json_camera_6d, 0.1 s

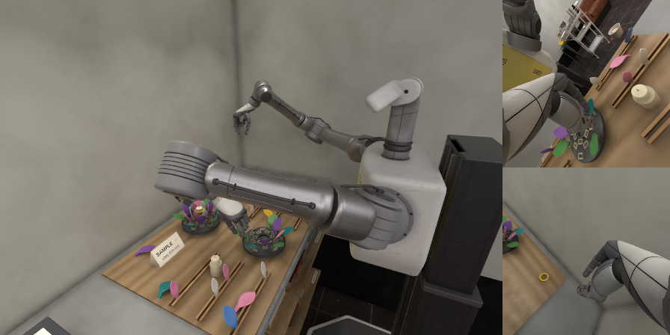R -45 -181 1260, 5 92 38, -98 -4 21, 10, tips 16 32 134, 17 68 135, 7 48 80, -11 44 71. L -46 223 846, 24 82 52, -76 -18 63, 7, tips 16 -34 134, 17 -67 136, 7 -47 80, -11 -43 71. Base. Camera 641, -3 -92 -38
{"right": {"position": [-0.045, -0.181, 1.260], "rotation": [-0.209, 0.384, -0.899, -0.977, -0.039, 0.211], "gripper": 0.010, "thumb": [0.016, 0.032, 0.134], "index": [0.017, 0.068, 0.135], "middle": [0.007, 0.048, 0.080], "ring": [-0.011, 0.044, 0.071]}, "left": {"position": [-0.046, 0.223, 0.846], "rotation": [-0.610, 0.548, -0.573, -0.755, -0.181, 0.630], "gripper": 0.007, "thumb": [0.016, -0.034, 0.134], "index": [0.017, -0.067, 0.136], "middle": [0.007, -0.047, 0.080], "ring": [-0.011, -0.043, 0.071]}, "base": [0.000, 0.000, 0.000]}

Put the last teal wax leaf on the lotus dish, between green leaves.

{"right": {"position": [-0.045, -0.181, 1.260], "rotation": [-0.209, 0.384, -0.899, -0.977, -0.039, 0.211], "gripper": 0.010, "thumb": [0.016, 0.032, 0.134], "index": [0.016, 0.069, 0.135], "middle": [0.007, 0.047, 0.080], "ring": [-0.011, 0.044, 0.071]}, "left": {"position": [-0.097, 0.242, 0.817], "rotation": [-0.572, 0.431, -0.697, -0.808, -0.155, 0.568], "gripper": 0.007, "thumb": [0.016, -0.034, 0.134], "index": [0.016, -0.066, 0.136], "middle": [0.007, -0.047, 0.080], "ring": [-0.011, -0.043, 0.071]}, "base": [0.000, 0.000, 0.000]}
